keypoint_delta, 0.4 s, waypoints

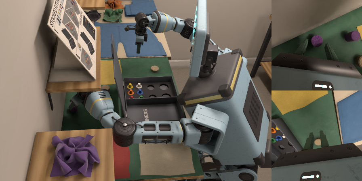R 50 985 1465, -6 100 0, 5 0 100, 22. L -290 1071 1065, -46 84 29, 54 1 84, 58. Base. Camera 1126, 2 67 74, 100 -3 0

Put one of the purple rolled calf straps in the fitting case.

R500500500 L490522506 B500500500
